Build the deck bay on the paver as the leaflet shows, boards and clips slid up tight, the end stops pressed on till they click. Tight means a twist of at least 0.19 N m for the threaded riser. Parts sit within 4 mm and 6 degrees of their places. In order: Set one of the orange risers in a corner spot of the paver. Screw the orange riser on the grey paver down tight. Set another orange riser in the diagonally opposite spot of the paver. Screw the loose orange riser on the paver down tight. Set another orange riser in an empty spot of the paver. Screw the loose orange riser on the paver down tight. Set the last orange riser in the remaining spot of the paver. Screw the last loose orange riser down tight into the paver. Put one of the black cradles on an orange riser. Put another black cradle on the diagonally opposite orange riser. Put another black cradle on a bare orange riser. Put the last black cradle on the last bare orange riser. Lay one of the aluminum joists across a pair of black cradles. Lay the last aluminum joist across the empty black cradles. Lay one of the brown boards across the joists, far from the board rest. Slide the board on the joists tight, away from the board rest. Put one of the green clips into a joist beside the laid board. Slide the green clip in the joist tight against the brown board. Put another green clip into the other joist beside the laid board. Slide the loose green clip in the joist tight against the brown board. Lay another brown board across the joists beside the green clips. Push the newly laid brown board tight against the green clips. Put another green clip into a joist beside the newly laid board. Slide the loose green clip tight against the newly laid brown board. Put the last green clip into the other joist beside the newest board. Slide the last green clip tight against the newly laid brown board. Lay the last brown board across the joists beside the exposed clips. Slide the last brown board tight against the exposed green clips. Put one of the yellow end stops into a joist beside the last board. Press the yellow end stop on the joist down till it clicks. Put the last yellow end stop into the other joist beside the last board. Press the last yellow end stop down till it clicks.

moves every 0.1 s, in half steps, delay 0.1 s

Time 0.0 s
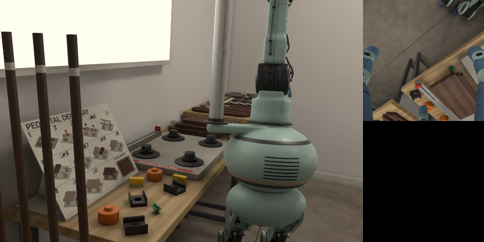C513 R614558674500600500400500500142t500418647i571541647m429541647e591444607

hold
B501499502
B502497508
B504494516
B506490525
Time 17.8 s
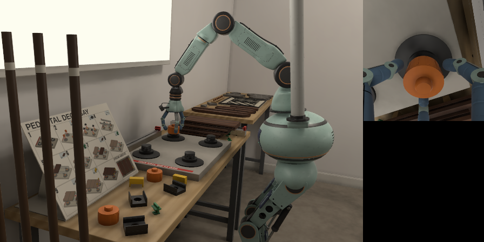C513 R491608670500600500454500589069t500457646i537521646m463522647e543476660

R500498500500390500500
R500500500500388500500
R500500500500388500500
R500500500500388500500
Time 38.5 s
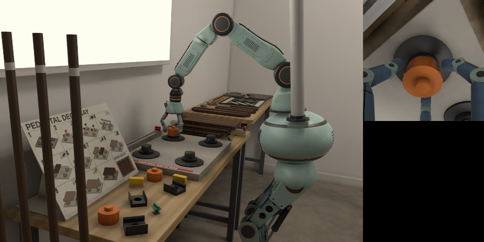C513 R491610670500600500600500504071t500456647i538521646m464524646e542477660

Rm498498500
Rt500501500
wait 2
R500470500
R501438498500498500500
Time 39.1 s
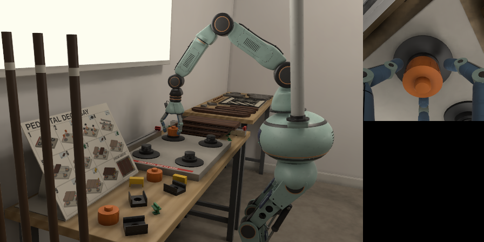C513 R490607670500600500600500504072t500456647i538522646m462522646e543476660

R501410489500492500500
R499396477501482498500
R495406454501462498500
R492432430500444500500
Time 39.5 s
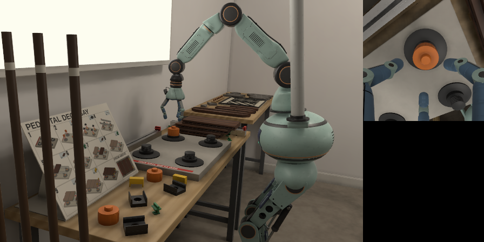C513 R490587665500600500598500520072t500456647i538522646m462522646e553464655

R489464409500426500500
R489494397500416500500
R487512391500412500500
R486518389498408499500
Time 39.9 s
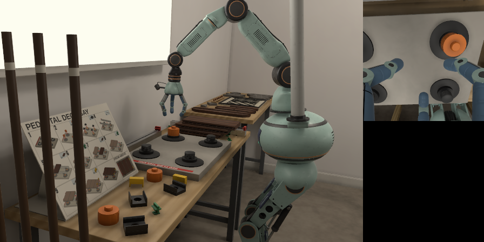C513 R488584642500600501568500573072t500456647i538522646m462522646e553463645

R490520391498410499500
R490522391500410500500
R488522390500410500500
R486520389497408501500
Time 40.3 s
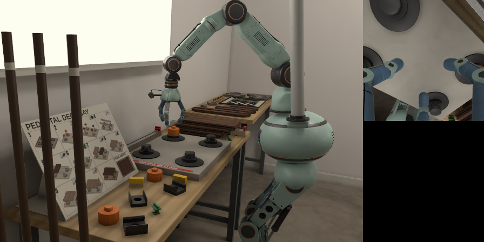C513 R485588618500600501505499600072t500456647i538522646m462522646e549468634

R489520392497410501500
R490520391499410502500
R488520390499410502500
R488520390498408499500
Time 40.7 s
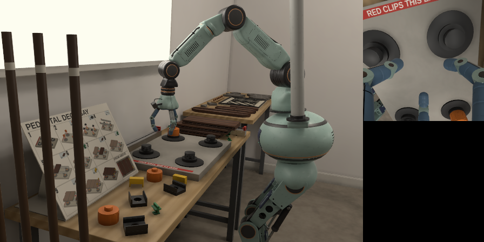C513 R483592594500600501441499580072t500456647i538522646m462522646e545475621

R488520390498408499500
R488520390499410502500
R489520388499408502500
R489520392499410502500
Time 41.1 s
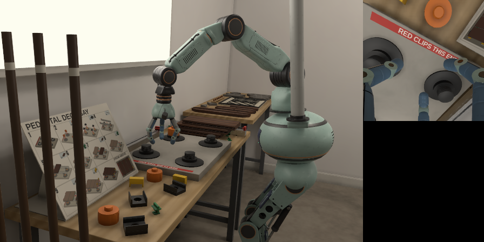C513 R480597569500600501403500523072t500456647i538522646m462522646e543487607

R490522404497420501500
R490524416498430499500
R492524437500446500500
R496526452499460502500
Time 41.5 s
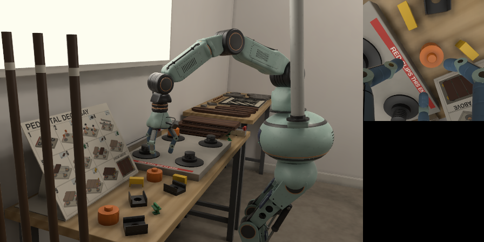C513 R479602551501600501405501470072t500456647i538522646m462522646e542501597

R496530473499478502500
R499532486499488502500
R498522495
hold
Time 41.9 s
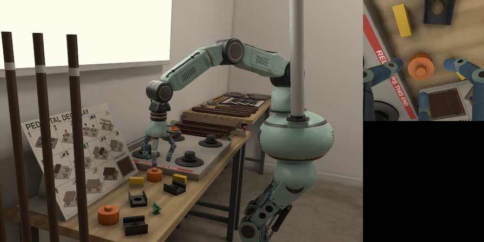C513 R478608547500600500409500459072t500456647i538522646m462522646e541508594

hold
hold
R494516511
R490536519
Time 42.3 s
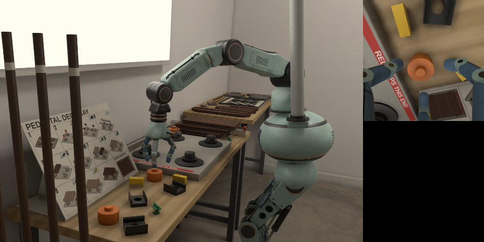C513 R478609548500600500409500459072t500456647i538522646m462522646e541509594

R489546517
R493546510
R497542505
R499538502
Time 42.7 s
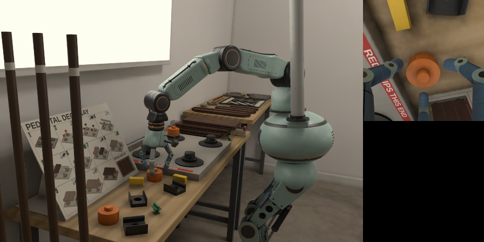C513 R476619550500600500409500459072t500456647i538522646m462522646e539516595

R500522500
hold
R500500500
hold
Rt500505500i496498501m504497500
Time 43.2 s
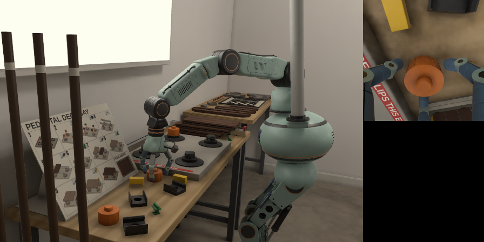C513 R476622550500600500409500459072t500456647i538522646m462522646e539518594

hold
Rt500505500m504497500
Rt500506500i495497500m504498500
Rt500506500i495497500m504498500
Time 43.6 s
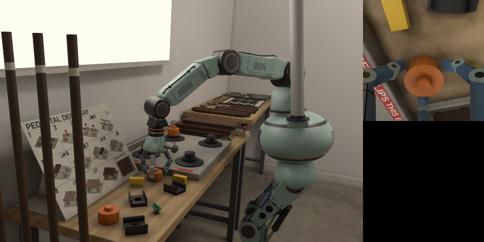C513 R476622550500600500409500459061t500462647i534520647m466519647e539518594

Rt500506500i495497500m504498500
Rt500506500i495497500m504498500
Rt500500499i500500499m504497500
Rt500505498i493495497m506496498
Rt500511496i487491495m512493496
